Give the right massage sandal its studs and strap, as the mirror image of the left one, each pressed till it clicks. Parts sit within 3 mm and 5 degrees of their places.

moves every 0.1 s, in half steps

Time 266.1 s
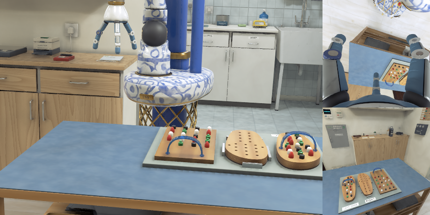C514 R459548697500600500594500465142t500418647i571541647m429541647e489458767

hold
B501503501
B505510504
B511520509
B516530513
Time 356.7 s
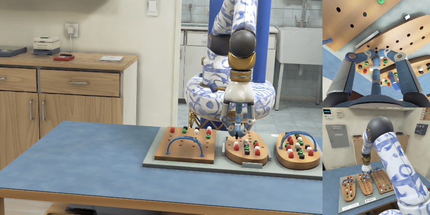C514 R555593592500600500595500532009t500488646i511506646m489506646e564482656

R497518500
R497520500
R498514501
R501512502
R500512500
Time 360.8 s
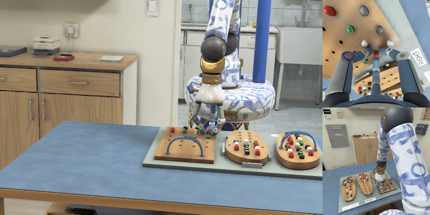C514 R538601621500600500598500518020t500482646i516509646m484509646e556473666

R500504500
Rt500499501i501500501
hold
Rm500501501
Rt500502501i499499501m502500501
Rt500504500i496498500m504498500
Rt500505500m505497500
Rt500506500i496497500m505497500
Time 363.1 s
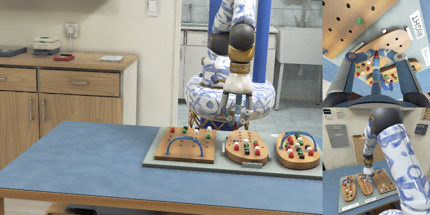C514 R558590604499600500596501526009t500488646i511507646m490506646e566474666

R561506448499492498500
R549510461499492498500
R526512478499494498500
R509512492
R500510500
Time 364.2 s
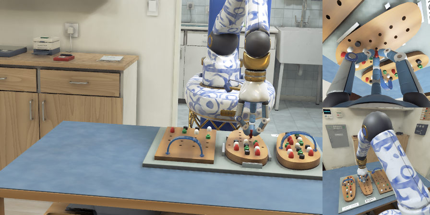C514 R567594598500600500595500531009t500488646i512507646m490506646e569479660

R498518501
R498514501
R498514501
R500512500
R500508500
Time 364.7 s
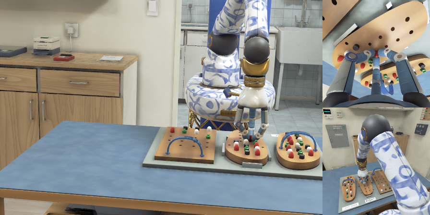C514 R566598598500600500595500531009t500488646i512507646m490506646e569481658

R500502500
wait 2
Rt500503499i496497498m504498498
Rt500499500i499500500m501500500
Ri501501500m499500500
Rt500499500i501501500m498501500
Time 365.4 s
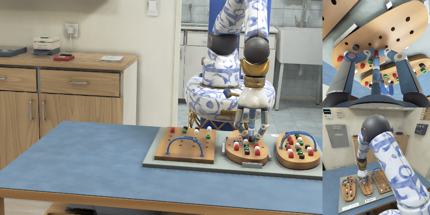C514 R566598598500600500595500531011t500486647i512507647m489506647e569481658

Rt500498500i502501500
Rt500497500i502501500m498502500
Rt500497500i503501500m497502500
Rt500497500m497502500
hold
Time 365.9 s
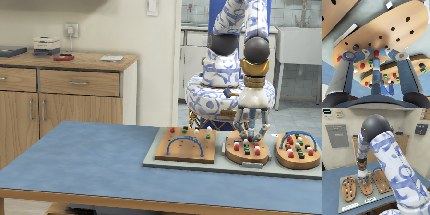C514 R566598598500600500595500531019t500482647i516509647m485509647e569481658

hold
R500492500
R498476501
R482468507
R454470520e485478523
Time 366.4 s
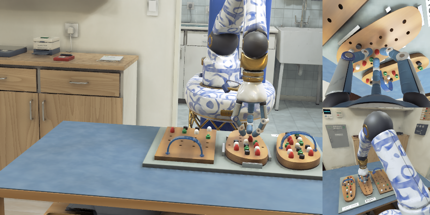C514 R564594599500600500595500531021t500481647i516509647m484509647e568479660

R429480531
R417490539501504502500
R413496540501506502500
R416500537500506500500
R429504531500506500500
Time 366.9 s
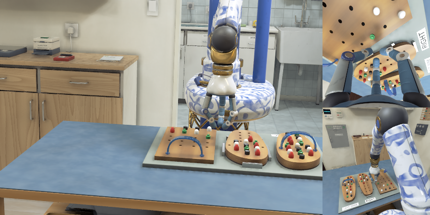C514 R543592608501600500596500527021t500481647i516509647m484509647e560474665

R448508523501506502500
R470512515501506502500
R487514506
R497512503
R500508500
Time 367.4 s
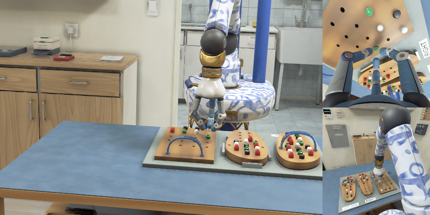C514 R537595611500600500597500524021t500481647i516509647m484509647e556474665

hold
hold
hold
R502512499
R502524499
R500530500
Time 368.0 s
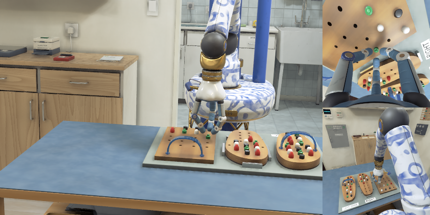C514 R537598611500600500597500524021t500481647i516509647m484509647e556476663

R498526501
R498518501
R500510500
hold
Ri500501500m499500500
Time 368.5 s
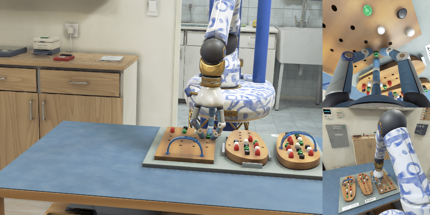C514 R537601611500600500597500524021t500481647i516509647m484509647e555477661

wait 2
Rt500505500i496498500m504498500
hold
Rt500505500
Rt500505500i496498500m504498500
Rt500505500i496498500m504498500
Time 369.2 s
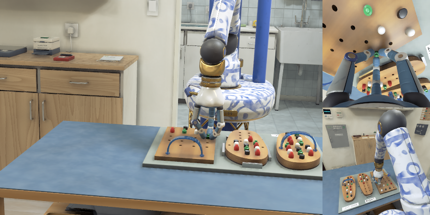C514 R537601611500600500597500524012t500487647i513508646m488507647e555477661

Rt500501500i500499500m500499500
Rt500503498i496497497m504497497
Rt500506496i492495495m508495495
R502498499
R502488499
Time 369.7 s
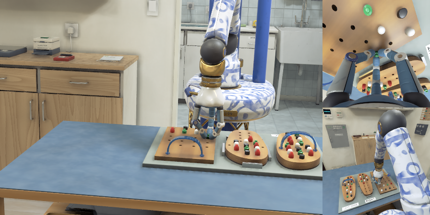C514 R537601611500600500597500524009t500488646i512507646m489506646e556477661

R502470499
R503450500e512478527
R519448492
R547460476500498500500
R570476462500496500500
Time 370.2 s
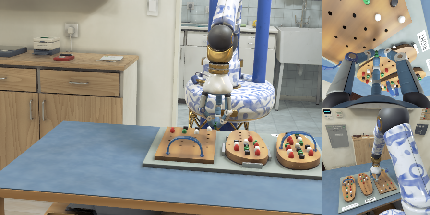C514 R544591607500600500597500525009t500488646i512507646m489506646e559474666

R580490456
R577500458500496500500
R565508466
R543510477
R518514490
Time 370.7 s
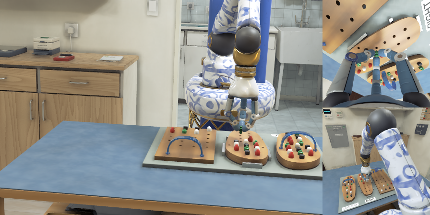C514 R560592599499600500596501527009t500488646i512507646m489506646e567477662

R503512497
R498508501
R498504501499498498500
hold
R500500500
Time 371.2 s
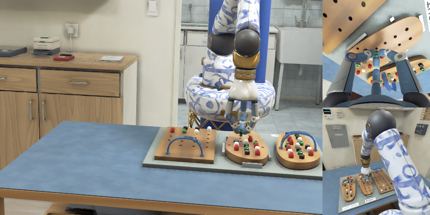C514 R559593599500600500596500528009t500488646i512507646m489506646e566478661

hold
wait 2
R500508500
R500516500
R500518500
R500514500
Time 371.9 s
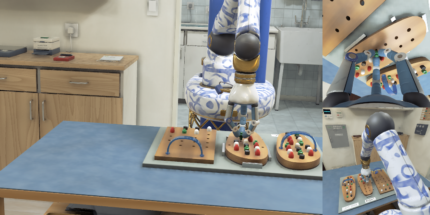C514 R560596599500600500596500528009t500488646i512507646m489506646e566479659

R498512501
R498512501
R500508500
hold
hold
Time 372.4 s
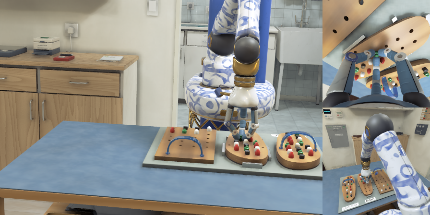C514 R559598599500600500596500528009t500488646i512507646m489506646e566480658

Rt500504498i494496497m506498497
Rt500501499i498499499m502499499
Rt500499500i501500500m499500500
Rt500499500i501501500m499501500
Rt500498500i502501500m498501500
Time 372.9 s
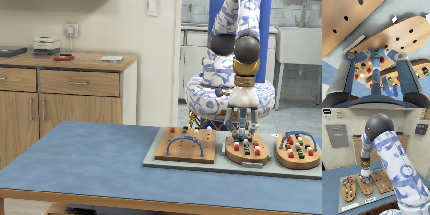C514 R559598599500600500596500528013t500486646i513507646m488507646e566480658

Rt500498500i502501500m498501500
Rt500497500i502502500m497501500
Rt500497500m497501500
Ri501501500m498501500
Rt500498500i501500500
R498498501
